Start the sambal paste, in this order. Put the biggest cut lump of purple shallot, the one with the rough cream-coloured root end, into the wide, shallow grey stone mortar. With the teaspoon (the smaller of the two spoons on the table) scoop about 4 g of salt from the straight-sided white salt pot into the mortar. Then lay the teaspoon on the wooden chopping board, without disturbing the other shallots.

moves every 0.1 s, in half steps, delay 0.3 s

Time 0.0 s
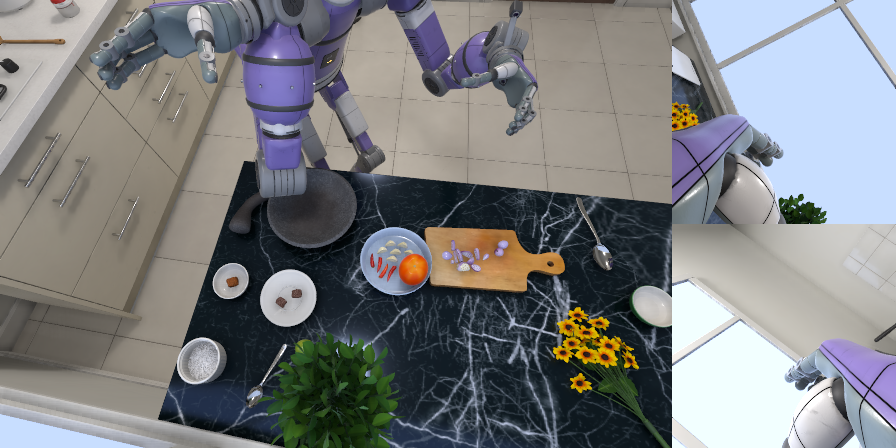C565 R446565329495492400401485506096t515488623i521606624m504606625r487607622e463640343 L562620364424484437437498577096t515512623i521394624m504394625r487393622e566689456

hold
Lm500502500
Li498500500m500519499r500511501
Li496500500m500544485r500542494
Li495500500m502556462r502564467
Lm502543456r503553448
Li498500500m502519467r503526454
Lr501503475
Lm500501493r500500492
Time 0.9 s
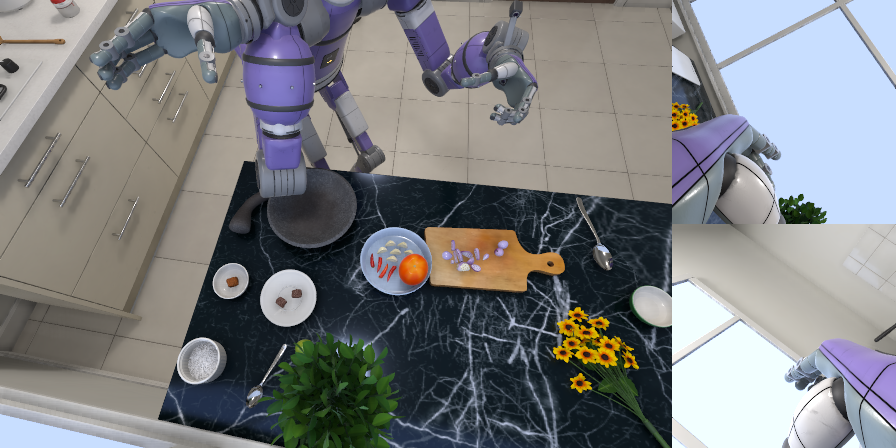C565 R446565329495492400401485507096t515488623i521606624m504606625r487607622e463640343 L562620364424484437437498577081t515512623i518394624m504437611r488435615e566689456

Lm500500496r500499496
Rm500498500 Lr500500498
Ri498500500m500481499r500489501
Ri496500500m500456485r500458494
Ri495500500m502444462r502436467
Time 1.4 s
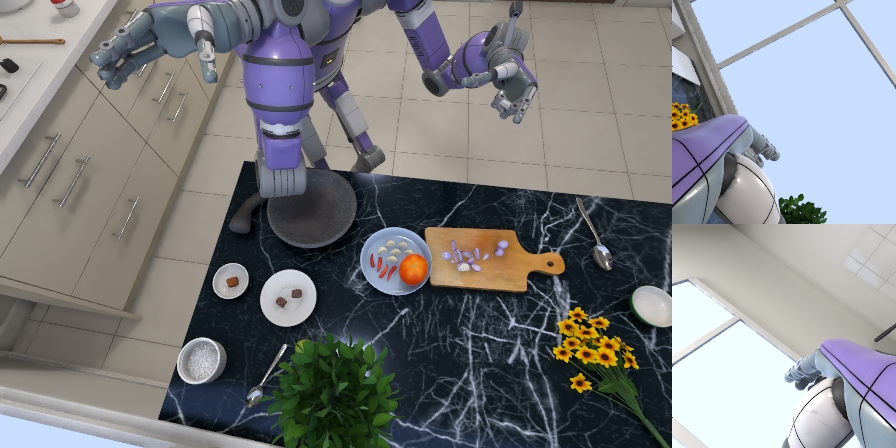C565 R446565329495492400401485507096t515488623i521606624m504606625r487607622e463640343 L562620364424484437437498577072t515512623i516395624m506456575r490460567e566689456

Rm502457456r503447447
Ri498500500m502481467r502475456
Rr501496477
Rm500499493r500499493
Ri499499500m500500496r500500495
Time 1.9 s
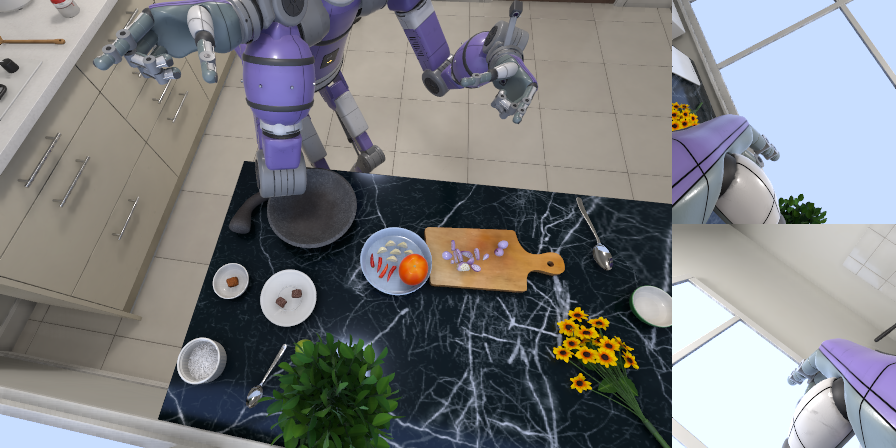C565 R446565329495492400401485507072t515488623i516604624m506546586r490540582e463640343 L562620364424484437437498577072t515512623i516395624m506456575r490460566e566689456

R498502492500500502500t500506501i499494501r500501496e505510503 L500502498502500498500t500494501i499506501
R496504481499498506500t500511501i500489501e512526509 L499504496503500493500t500489501i499511501
R493510461499498513500t500512501i500486499e512548518 L498508490504502489500t500488501i500511501
R490514439498496519500t500511499i500487493e497564521 L499512486506504482500t500487500i500512500
R485518417500496525500t500510494i500487486e462570521 L497518480509504475500t500487500i500513500
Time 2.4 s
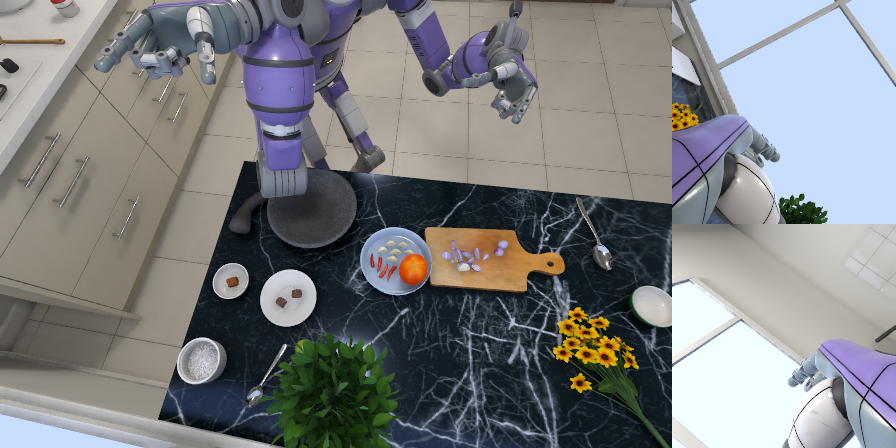C565 R446565329495492400401484507070t515489623i515603624m506544575r490540567e463641343 L562620364424484437437498577070t515511623i515396624m506456575r490460566e567688456

R482522402498496529500t500512486i501488484e431570522 L495520477509504469500t500487500i500513500
R478526394497494531500t500511484i501489489e418566525 L494522475511504467500t500486500i500513500
R480528394497492533500t501510488i502490496 L494522475511504467500t500488500i500512500
R480528396500492535500t501511494i501493499 L495520477511504467500t500490500i500511500
R480532396500492535500t501511498i500495500 L495520477511504467500t500492500i500505500
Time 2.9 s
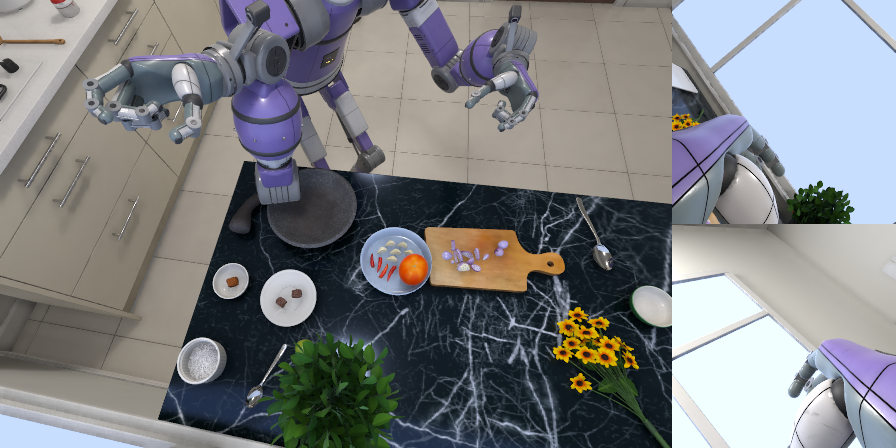C565 R442569308500491400407463503035t516511616i516578610m506544575r490540566e457656348 L561625360421505439440506579037t515489624i515418625m506456575r490460566e572684455

R481534398500490535500t500505499i500495500e410514527 L494522475511504469500t500499500i500504500
R481536400500488537500 L494522475511504469500t500497500
R482538402503488538500 L494522473511504467500t500497499i500505499m500500499
R485540409502488536500t500501500i500499500 L492522475511506467500t501487497i502513497m500500497r500500497
R486544411502488536500t501503500 L492522475511506467500t500497500i500503500m500500499r500500499
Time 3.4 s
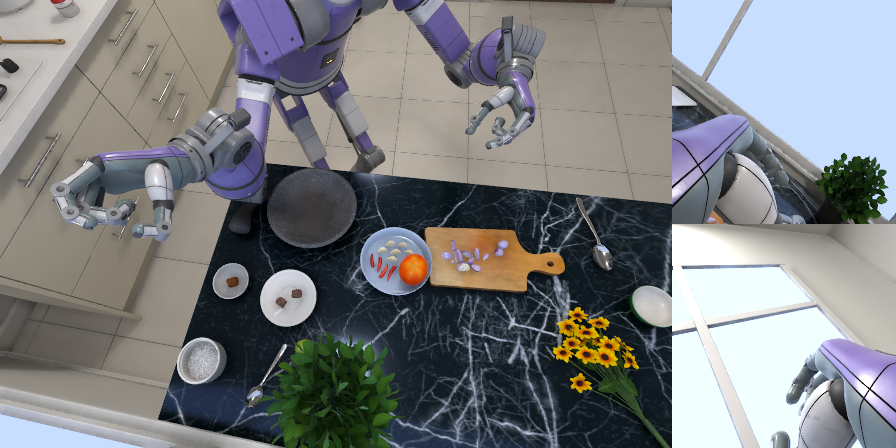C565 R437577280511493401423436496017t517524607i517568608m506544575r490540566e435666355 L560633353424535445446515583019t515477624i515430625m506456575r490460566e580677451

R488546419504488536500e438466508 L492522475511504467500t501492498i501508498m500500499r500500498
R488546423507486537500t500500499i500498499e430450508 L492522473511504467500t499506502i498493502m500500502r500500502
R490546428508486535500t500503499i501495498m500500498r500500498e439444504 L492522473509504469500i499494501
R492550436508486535500t500501500i500499500m500500499r500499500e453444501 L492522475509504469500
R494554440508486537500t500503499i500497499m500500498r500500499e469448497 L492524475511504467500
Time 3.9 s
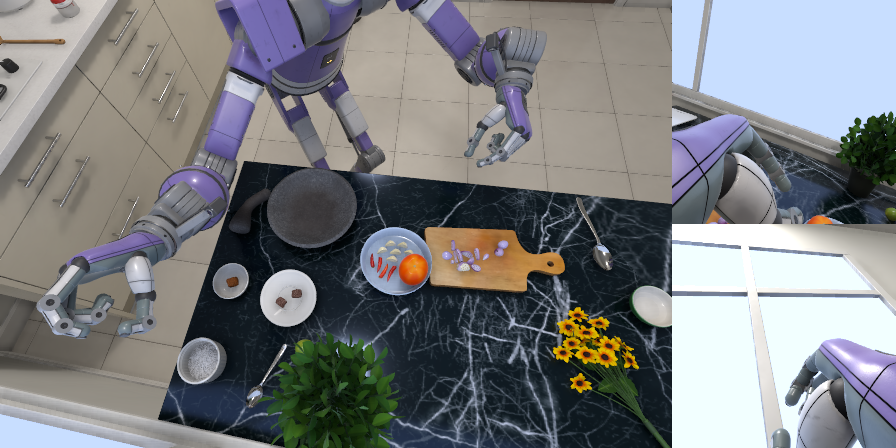C565 R434589257523502403450415487014t517526606i517567608m506544575r490540566e417661359 L558640346437562453456522587006t516469623i516439624m506456573r490460564e584669445

R494554446510486535500t500500501i499503501m500500501r500500501 L490522474511504467500t500501500
R495558452512484534500 L490522474511504467500
R499562459514484536500 L490524474511504467500
R500562465514484536500i500501500 L490524474511504467500
R502562473516484533500 L490524474511506467500
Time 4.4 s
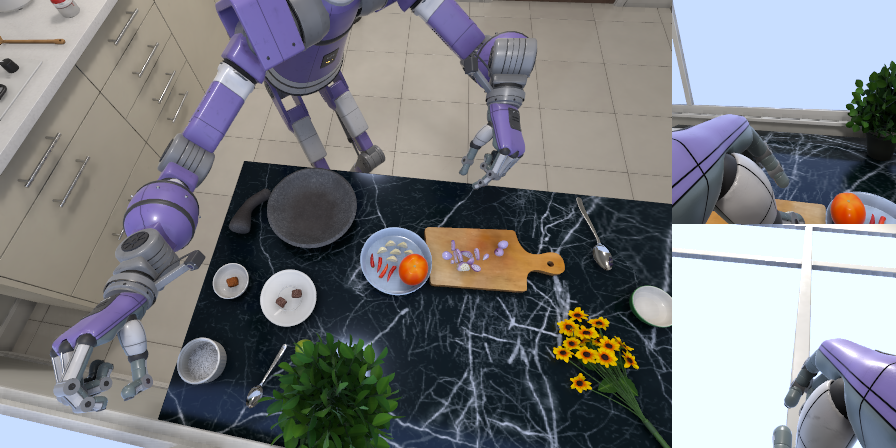C565 R432603241533518407481405475011t517528606i518565607m506544573r490540565e408648358 L556646340457582462467525591016t515475625i515431625m506456574r490460566e585662438

R504564481517484531500 L490524474511506467500
R505566487517484531500 L490526474511504467500
R508568492519484530500 L490524474509504467500
R512570497519484530500 L490524474509504467500
R511570504521486530500 L490526474511504467500
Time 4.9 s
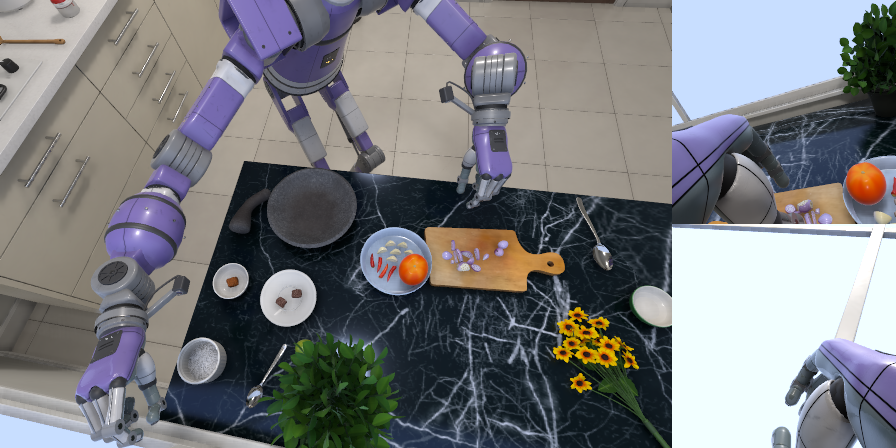C565 R433621234538541417514409462013t517527607i517567608m506544574r490540566e410640354 L555654333483594472479524595016t515475625i515431625m506456574r490460566e583655429

R514572509521486530500 L488526474511504467500
R514572515523484528500 L488526476509504467500
R517574523523484528500 L488528474511506467500
R521576528525484527500 L490528474511506467500
R522578532525486527500 L488528474511504469500
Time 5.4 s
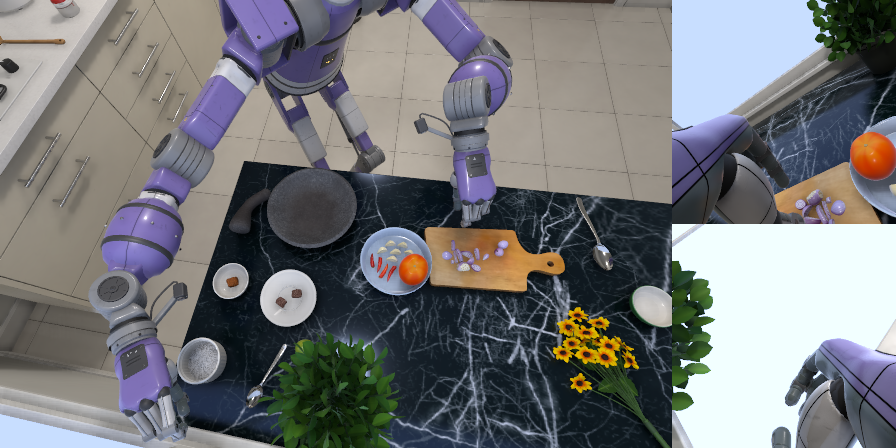C565 R436641235534565432543425450013t517527607i517567608m506544574r490540566e413636351 L553661327511598481489520597016t515475625i515431625m506456574r490460566e579650421

R523576538525486527500 L488528474509504469500
R522578544527486527500 L490528474509504467500
R523580548528486524500 L490528476509506467500
R523574548525488521500 L491526477509504469500e469478474
R522566544523490519500 L491522479508504473500e474470475
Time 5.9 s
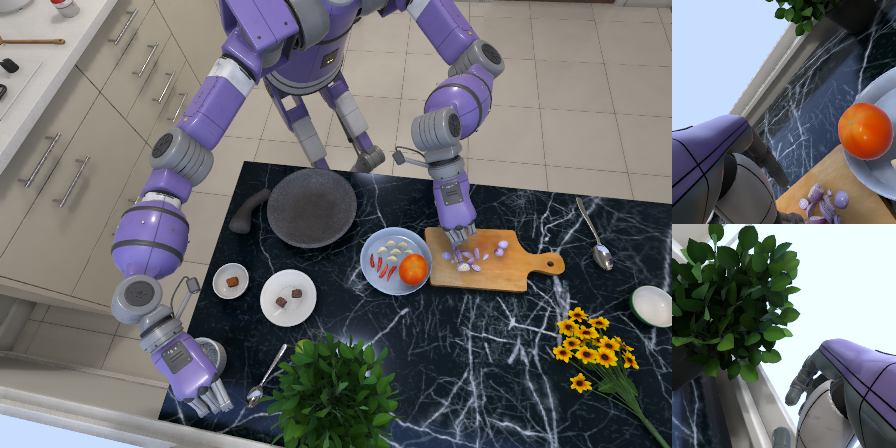C565 R441662244523585453567451444013t517527607i517567608m506544574r490540566e412636351 L551668320539591490498512599016t515475625i515431625m506456574r490460566e570646412

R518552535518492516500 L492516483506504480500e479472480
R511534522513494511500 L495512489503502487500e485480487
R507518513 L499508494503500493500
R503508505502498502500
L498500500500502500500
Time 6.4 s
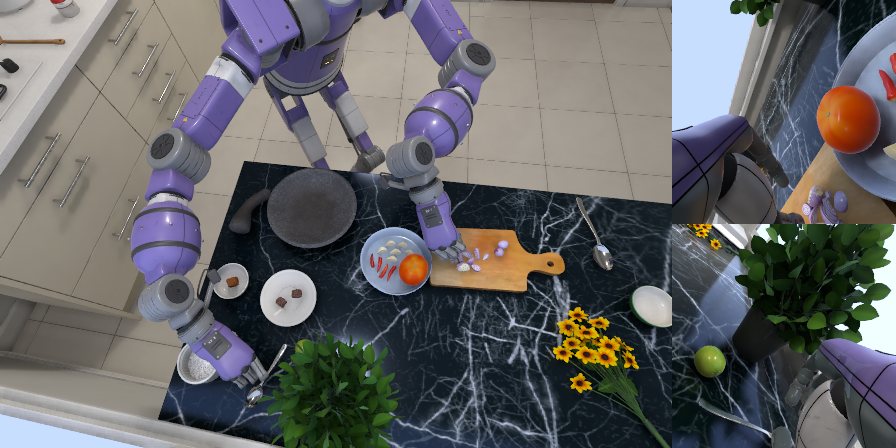C565 R446680256510596472578475443013t517527607i517567608m506544574r490540566e410638353 L550673315560580494504504600016t515475625i515431625m506456574r490460566e562640406

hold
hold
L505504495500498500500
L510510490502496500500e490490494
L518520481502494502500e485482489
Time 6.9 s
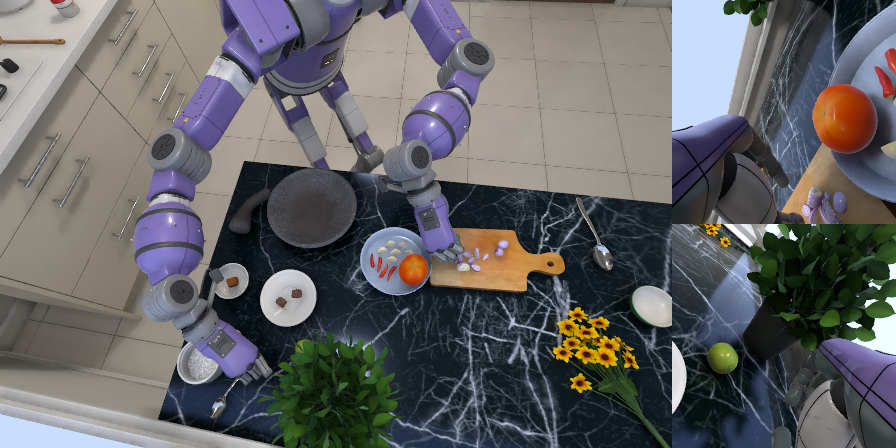C565 R447682257509596474579478444013t517527607i517567608m506544574r490540566e410638353 L550674314561579495505503600016t515475625i515431625m506456574r490460566e561639405

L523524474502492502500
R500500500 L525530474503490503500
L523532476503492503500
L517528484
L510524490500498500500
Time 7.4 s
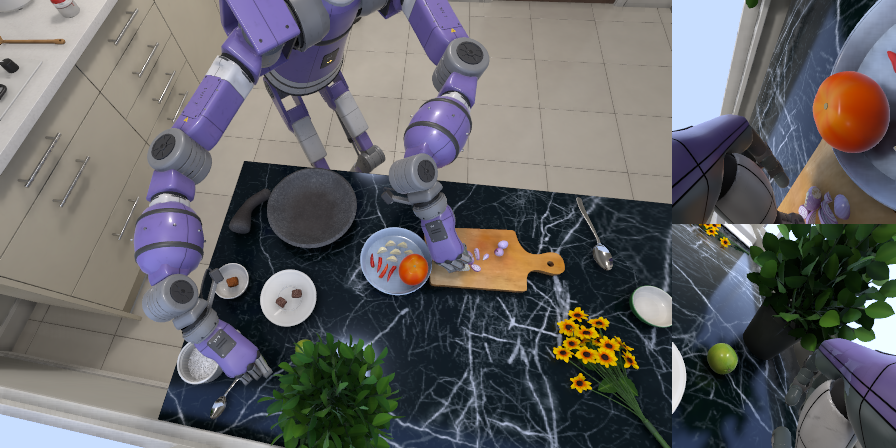C565 R447681257509596474579478444013t517527607i517567608m506544574r490540566e410638353 L554678311561579499500502600016t515475625i515431625m506456574r490460566e558636403

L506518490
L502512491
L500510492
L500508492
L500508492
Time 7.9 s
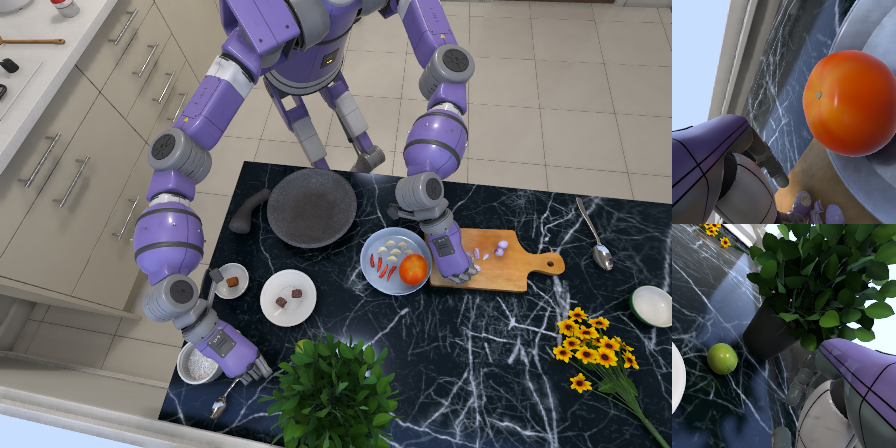C565 R447681257509596474579478444013t517527607i517567608m506544574r490540566e410638353 L557685306560580503496500600016t515475625i515431625m506456574r490460566e550638401

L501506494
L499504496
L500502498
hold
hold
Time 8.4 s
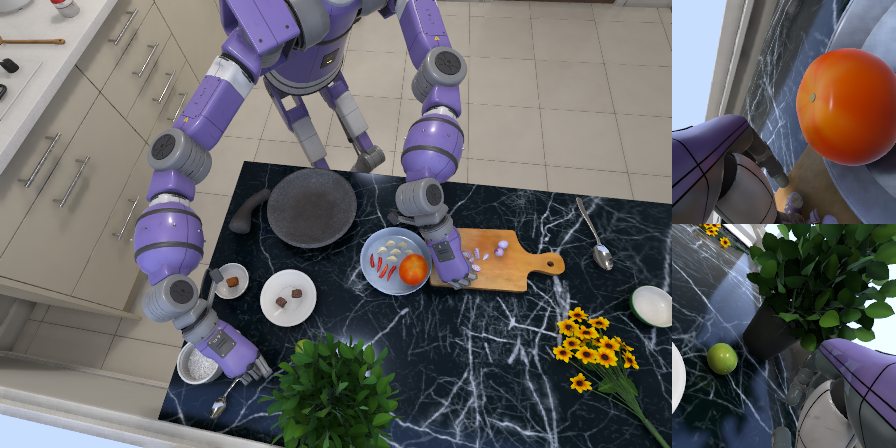C565 R447681257509596474579478444013t517527607i517567608m506544574r490540566e410638353 L558687304560580502496500600016t515475625i515431625m506456574r490460566e546638400

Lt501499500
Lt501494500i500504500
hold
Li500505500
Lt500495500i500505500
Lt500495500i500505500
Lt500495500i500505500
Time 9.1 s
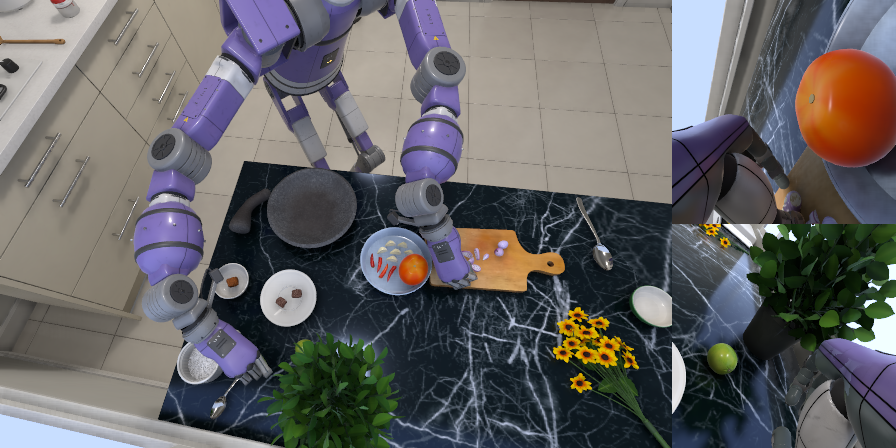C565 R447681257509596474579477444013t517527607i517567608m506544574r490540566e410638353 L557687304560580502496500600012t515472625i515434625m506456574r490460566e546639400

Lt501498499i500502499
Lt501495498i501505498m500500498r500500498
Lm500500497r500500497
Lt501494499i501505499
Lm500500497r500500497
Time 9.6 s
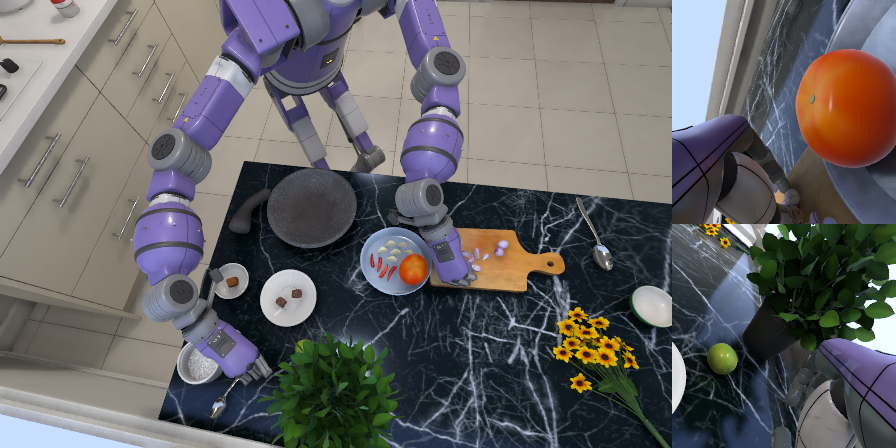C565 R447681257509596474579477444013t517527607i517567608m506544574r490540566e410638353 L557687304560580502496500600006t514468625i515438626m506456574r490460566e546638400

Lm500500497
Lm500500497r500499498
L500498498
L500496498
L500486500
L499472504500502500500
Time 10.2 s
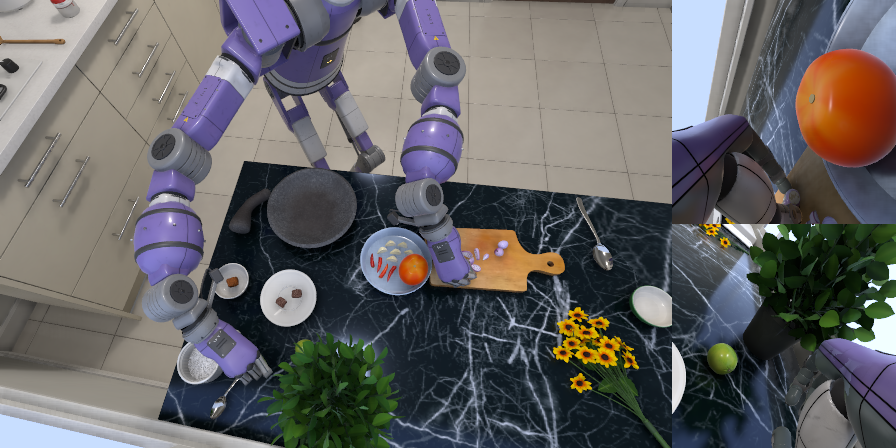C565 R447681257509596474579477444013t517527607i517567608m506544574r490540566e410638353 L557687304560580502496500600005t515467625i516439625m506456569r490459562e546639400

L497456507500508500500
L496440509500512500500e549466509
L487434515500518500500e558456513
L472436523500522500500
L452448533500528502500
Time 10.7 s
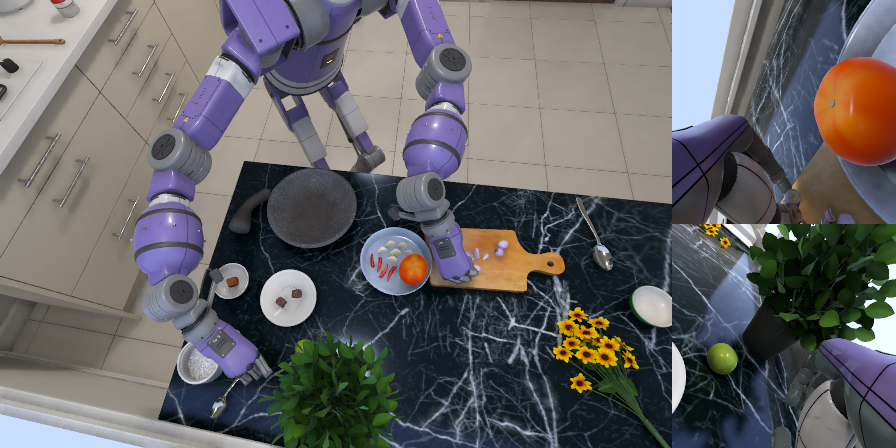C565 R447681257509596474579477444013t517527607i517567608m506544574r490540566e410638353 L557681305560580501498500600005t515467625i516439625m506456569r490459561e550637400

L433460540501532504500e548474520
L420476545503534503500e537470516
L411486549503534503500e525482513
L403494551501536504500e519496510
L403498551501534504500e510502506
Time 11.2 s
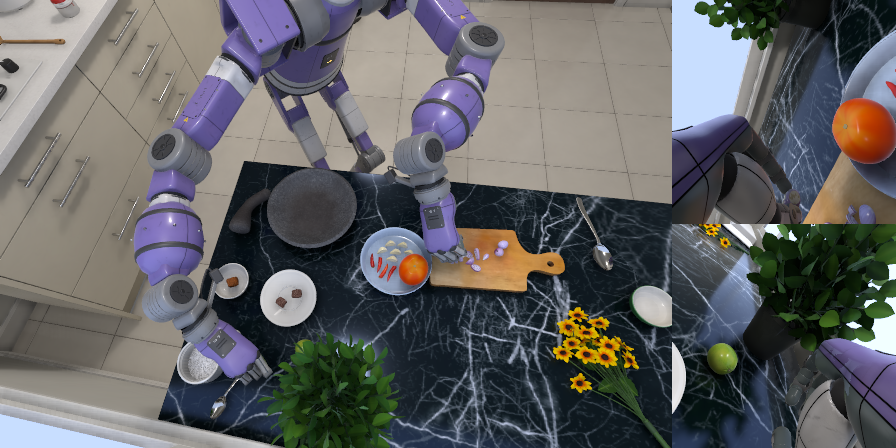C565 R447681257509596474579477444013t517527607i517567608m506544574r490540566e410638353 L547666311558580486521501598005t515467625i516439625m506456569r490459561e564628405

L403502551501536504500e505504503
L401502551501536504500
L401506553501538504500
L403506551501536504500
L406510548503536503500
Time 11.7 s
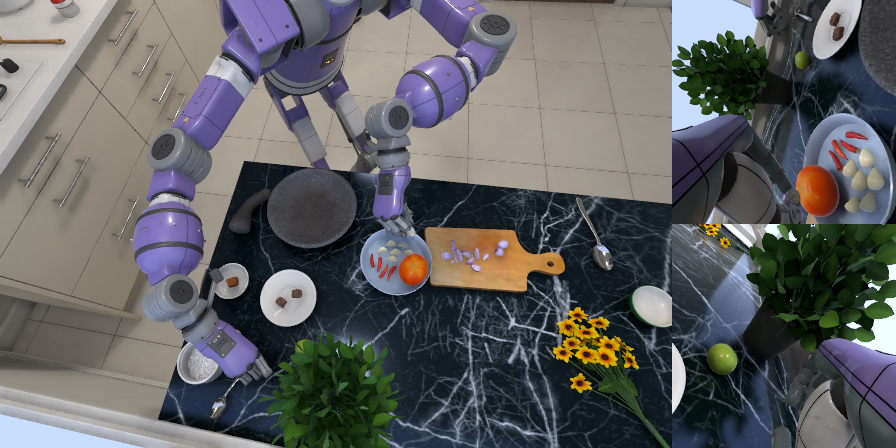C565 R447681257509596474579477444013t517527607i517567608m506544574r490540566e410638353 L522664324549582469551502586005t515467625i516439625m506456569r490459561e569626407

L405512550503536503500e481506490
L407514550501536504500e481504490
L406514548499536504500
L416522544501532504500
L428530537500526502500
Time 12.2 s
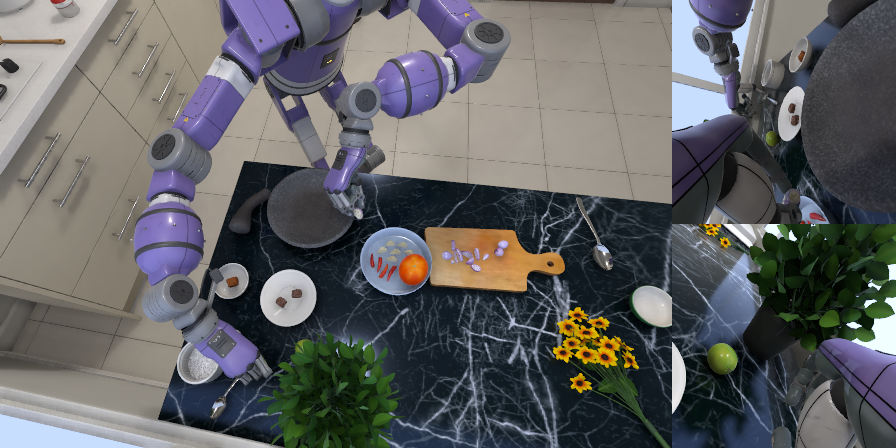C565 R447681257509596474579478444013t517527607i517567608m506544574r490540566e410638353 L499666336536583457574503567005t515467625i516439625m506456569r490459561e566629406

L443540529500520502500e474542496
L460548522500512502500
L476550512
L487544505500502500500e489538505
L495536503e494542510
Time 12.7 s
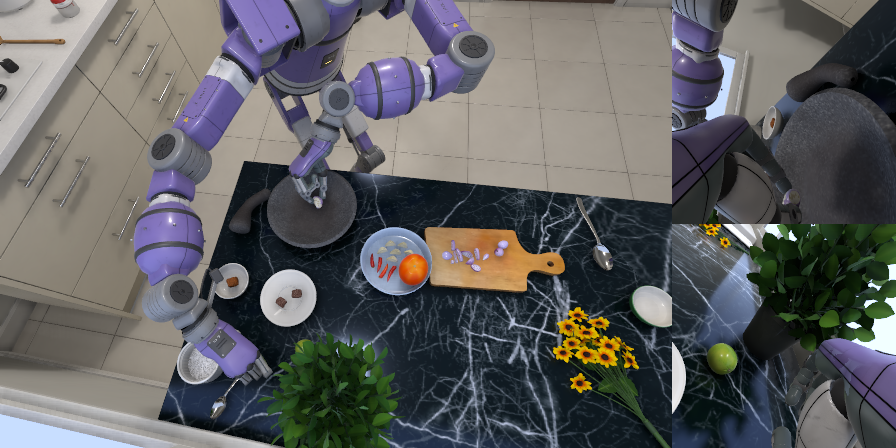C565 R447681257509596474579478444013t517527607i517567608m506544574r490540566e410638353 L475673348520584449590505542005t515467625i516439625m506456569r490459561e559635403

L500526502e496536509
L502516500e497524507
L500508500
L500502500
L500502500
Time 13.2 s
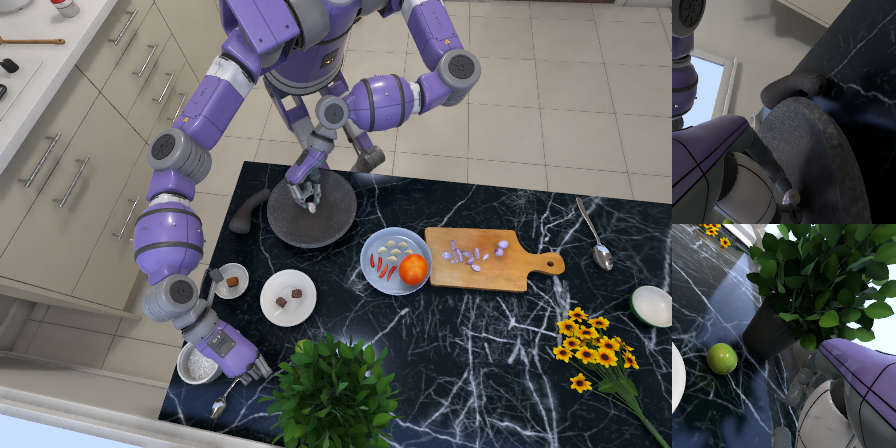C565 R447681257509596474579478444013t517527607i517567608m506544574r490540566e410638353 L471684350518584448591505540005t515467625i516439625m506456569r490459561e557645405

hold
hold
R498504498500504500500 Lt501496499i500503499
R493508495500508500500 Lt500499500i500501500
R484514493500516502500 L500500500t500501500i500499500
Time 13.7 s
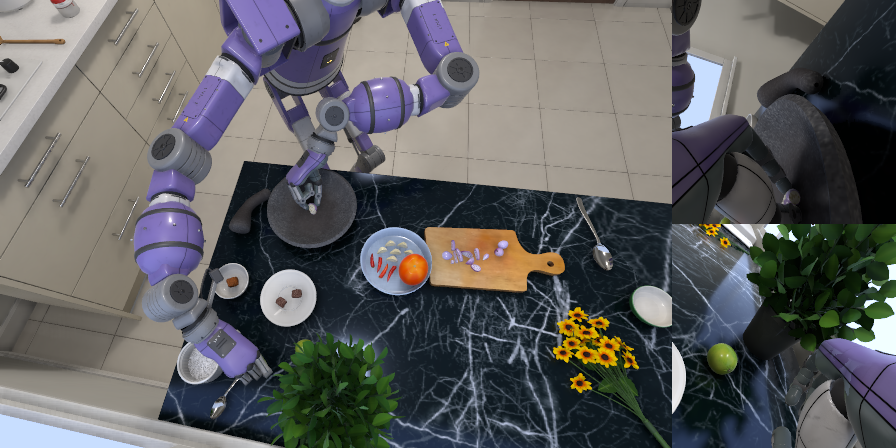C565 R447681257509596474579477444013t517527607i517567608m506544574r490540566e410638353 L471685350518584448591505540005t515467625i516439625m506456569r490459561e556647405

R477520491498522502500 Lt500502500i500499500
R473524488498528502500 L500498500t500503500i500498500
R472528486499532504500 L502492500i500497500
R476526487499528504500 L504480499t501507500i500494500m500500501r500500501
R482526492498520502500 L506468501t501511500i500489500m500500502r500501503
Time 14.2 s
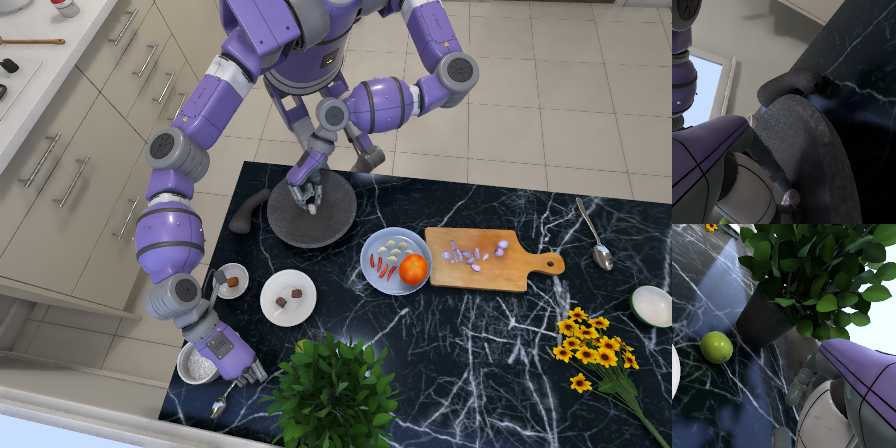C565 R444684255505596473573478435013t517527607i517567608m506544574r490540566e409638354 L471685350518584448591505540006t514468625i516438626m506456569r490459561e556647405

R487524495498514500500 L512452506i499491500r500501504
R493522495 L520440508m500500502
R501516494500502502500 L536434512m500500504r500500502e538448504
R504510491 L553438517e552442513
R506504488 L570440521m500500502e568452528
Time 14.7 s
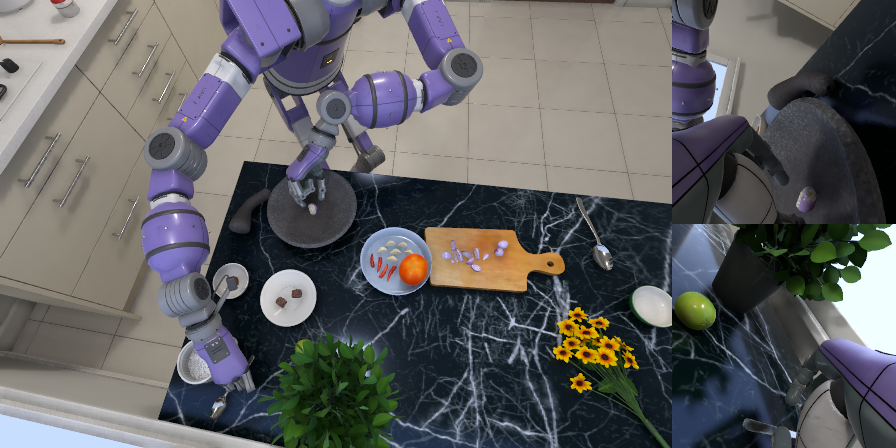C565 R438691253497596472559479422013t517527607i517567608m506544574r490540566e407639355 L472680350518584448591505540019t515477625i516429626m506456570r490459563e558643405

R505502485 L582448526m500500501e575466540
R506500482 L592458532500498500500e580474554
R504500481 L594470536500496500500
R504500481 L597480537500494500500
R506502482 L600488541500492502500
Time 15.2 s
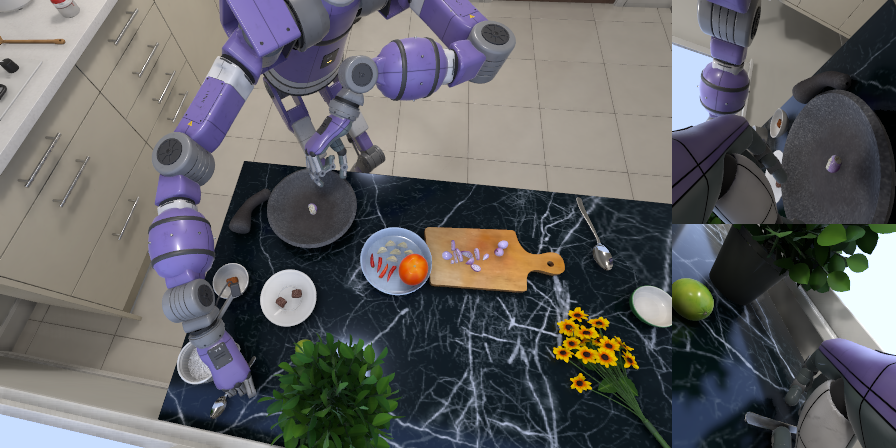C565 R438694251496596473557480421013t517527607i517567608m506544574r490540566e412641353 L486663354518584448591505540025t515481625i515426626m506456574r490460566e573631410

R505498485 L600494541500490502500
R504500489 L602498542502490500500
R502500491 L598498543502492500500
R501500494 L602498544500490500500e553490615
L602496542500490502500
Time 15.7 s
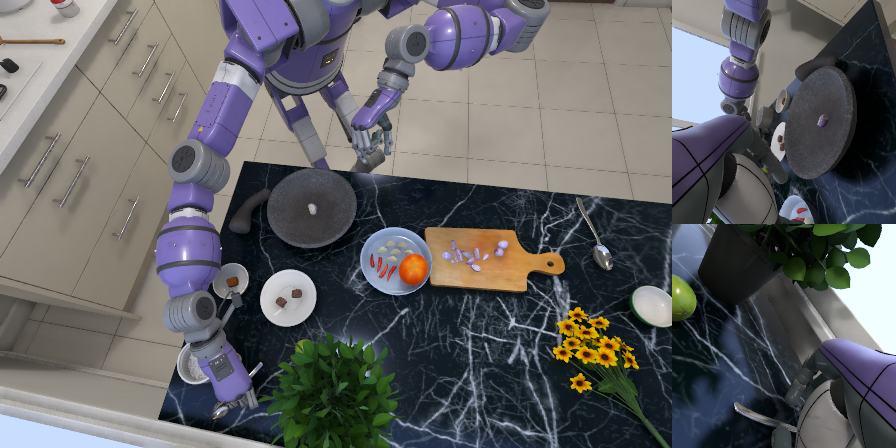C565 R439694245496596473557480421013t517527607i517567608m506544574r490540566e420642349 L514657365520583448589507545025t515481625i515426626m506456574r490460566e593630430

L598496541500492502500
L600496543500492500500
L600498543500490500500
L602498544500490502500
L598496541500492502500
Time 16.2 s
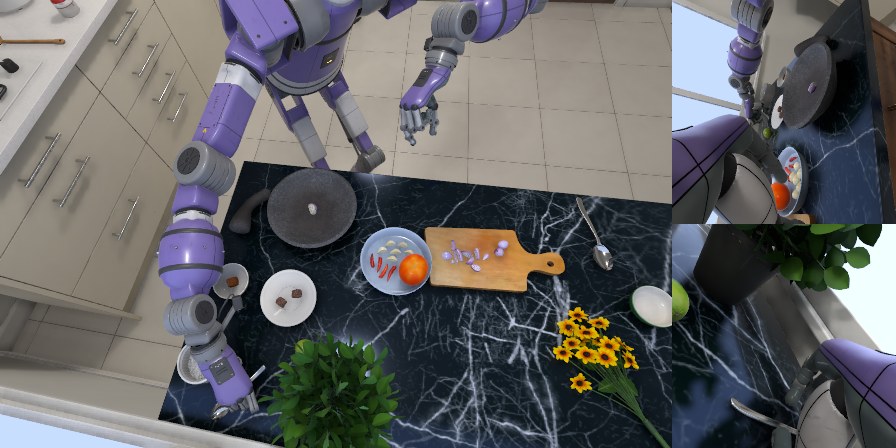C565 R440694244496596473557480421013t517527607i517567608m506544574r490540566e422642348 L541656377523584450585508552025t515481625i515426626m506456574r490460566e606628461

L589496537500492500500
L575498532500492500500
L554498522
L534500513500496500500
L518500506
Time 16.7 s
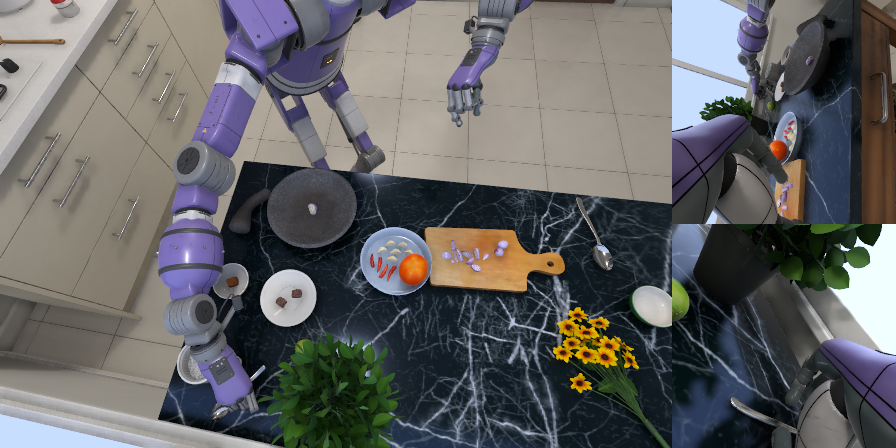C565 R440694244496596473557480421013t517527607i517567608m506544574r490540566e422642348 L567655388526583451581509559025t515481625i515426626m506456574r490460566e605626490

hold
hold
hold
Rt501505500i501495500
hold
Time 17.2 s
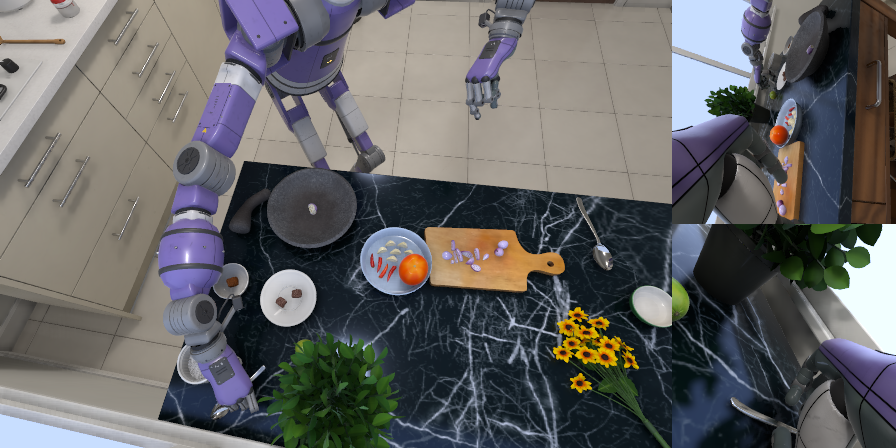C565 R440694244496596472557480421013t517527607i517567608m506544574r490540566e422642348 L575654391527583452579509561025t515481625i515426626m506456574r490460566e604625497

Ri500495500
Ri500495500
Ri500495500
Rt500501500i501495500
Rt500503500i501495500
Rt500504500i501495500
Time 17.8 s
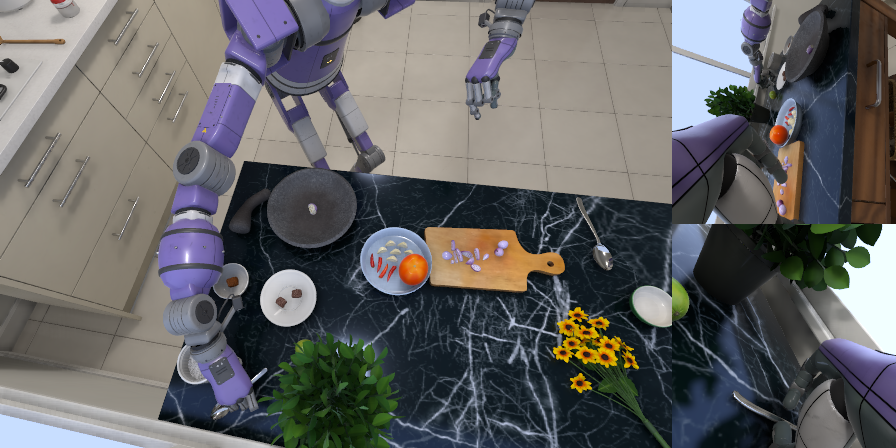C565 R440694244496596472557480421006t518532607i518562608m506544574r490540566e422642348 L575654391528583452579509561025t515481625i515426626m506456574r490460566e604625497

Ri500495500
Rt499503500i500495500
Rt500499499i500499499
Rt500501498i501497498
R500502500t501503497i501495496m500500497r500500497
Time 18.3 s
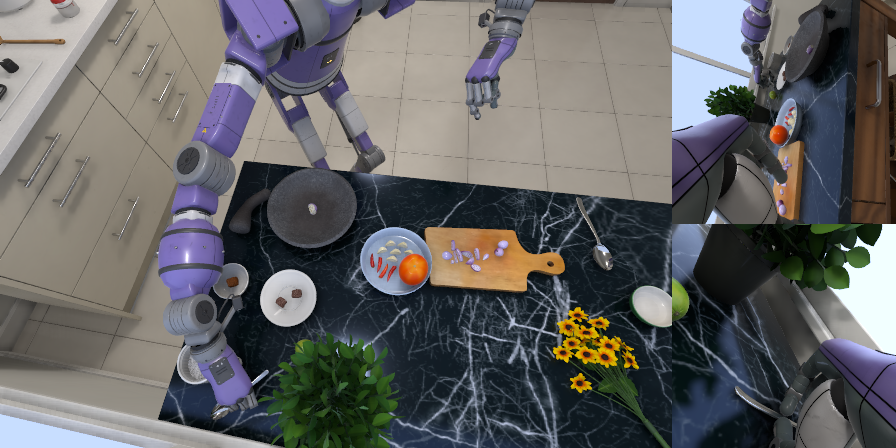C565 R440694244496596472557480421000t518535607i519555608m506544574r490540566e422642348 L575654391528583452579509561025t515481625i515426626m506456574r490460566e604625497

Rt501505497i501494496
Rm500500497r500500497
Rt500506498i501494497m500500497r500500497
Rm500500497
Rm500500497r500500497
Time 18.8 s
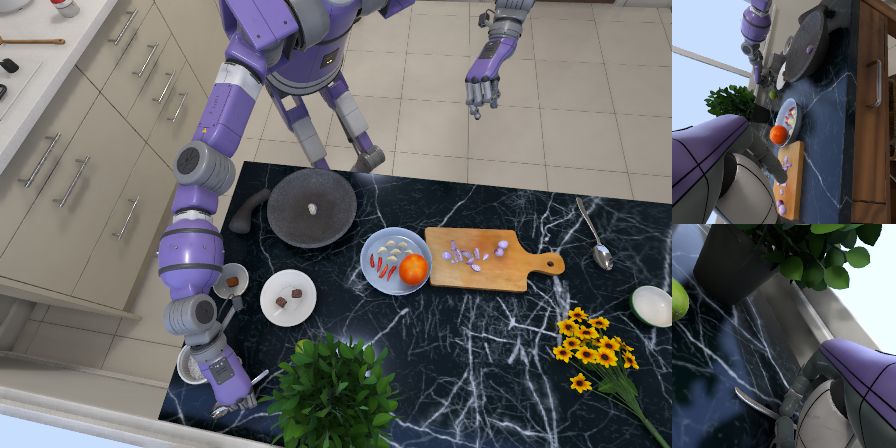C565 R440694244496596472557479421000t518536606i519553608m506544572r490540564e422642348 L575654391528583452579509561025t515481625i515426626m506456574r490460566e604625497

Rt500505498m500500497r500501497
R500500500
Ri501493496m500500497r500501497
R500496500
R500490498m500500497r500501498
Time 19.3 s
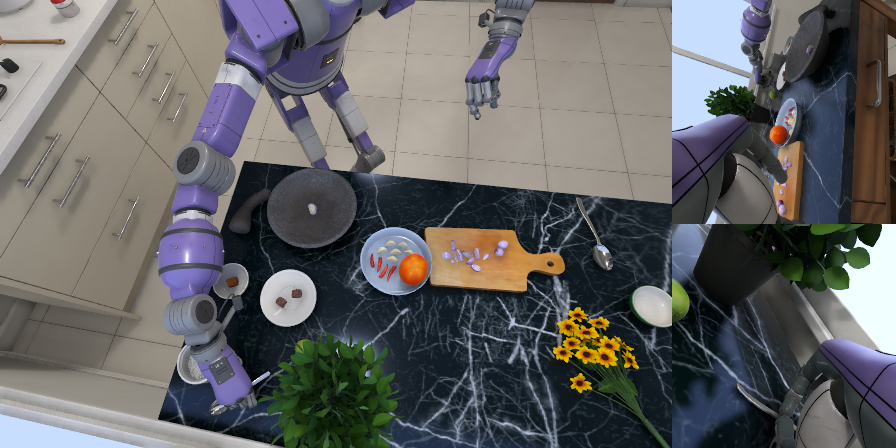C565 R440694244496596472557479421000t518537606i519553608m506544568r490541559e422642348 L575654391527583452579509561025t515481625i515426626m506456574r490460566e604625497

R500480498
R500474500
R498466500t500506498i501495497m500501499r500501499
R500456500500502498500
R498452500501506496500t501506498i501496498e481476504
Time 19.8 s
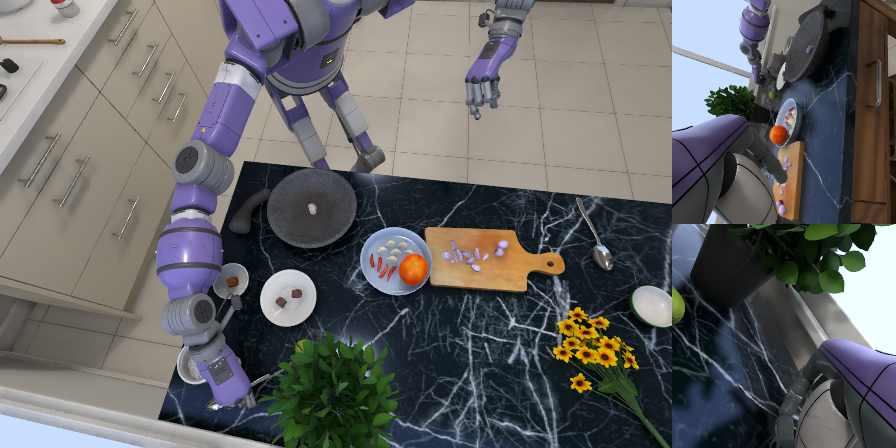C565 R440691244496596473557479421000t518537606i519551607m506544564r490542556e422641348 L575655391527583452579509561025t515481625i515426626m506456574r490460566e604625497

R497454503501508494500e475474506
R495460503502510491500e477482509
R497478503501508494500e487492505 Le500492500
Rt500506497
hold
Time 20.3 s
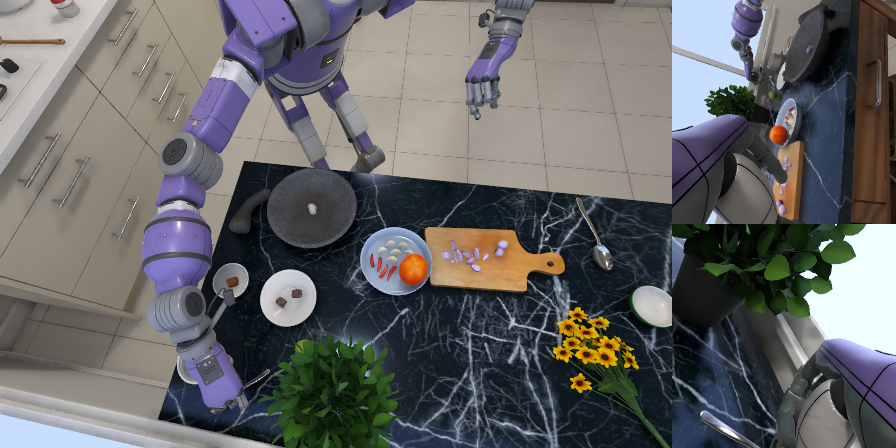C565 R439680244498596473554478419000t518539606i520549607m506545563r490543555e417636349 L575655391527583452579509561025t515481625i515426626m506456574r490460566e604625497

Rt500502500i499499500
Rt501500500i499501500m500500501r500500501 L500498500
R500502500t500495501i499507501m500499505r500498505
R500508500t500491501i498513500m500500507r500499505
R500514500t500490501i498514501m500499507r500497507
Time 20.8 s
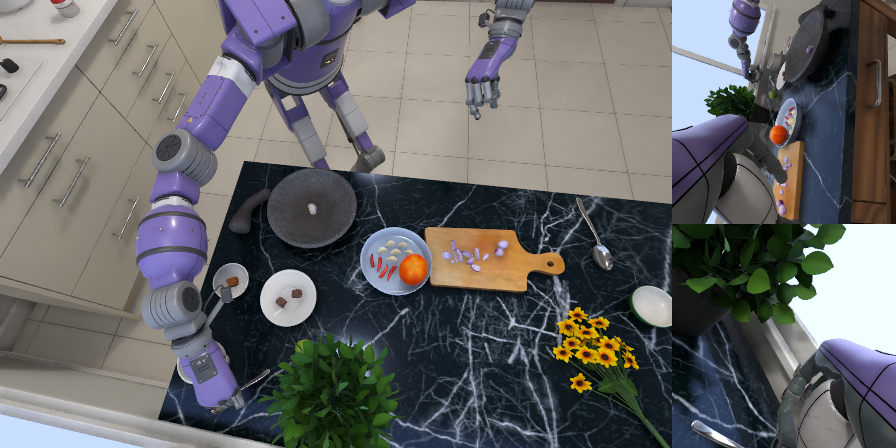C565 R439678245499596473550477417000t517539606i520549607m506545563r490543555e415635350 L575655391528583452579509561025t515481625i515426626m506456574r490460566e604624497

R500520500i498510500m500500506r500498507
R500524500t500497499i499504500m500500502r500499505
R502530500500498502500m500500504r500500503
R502532502500496502500m500500502
R502532502500496502500
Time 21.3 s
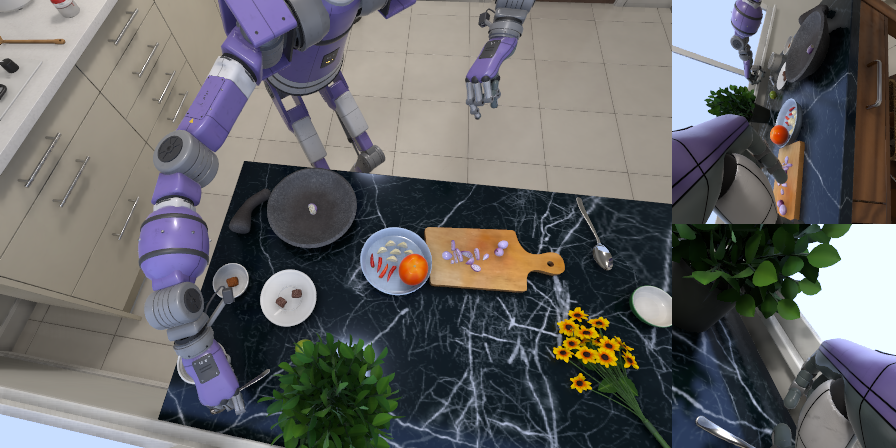C565 R439680245499596473550477417010t517529607i517564608m506544571r490540563e416636350 L575654391528583452579509561025t515481625i515426626m506456574r490460566e604624497

R500532500502498502500m500500501
R502528500502498502500
R502524500500498502500
R500520500
R500516500
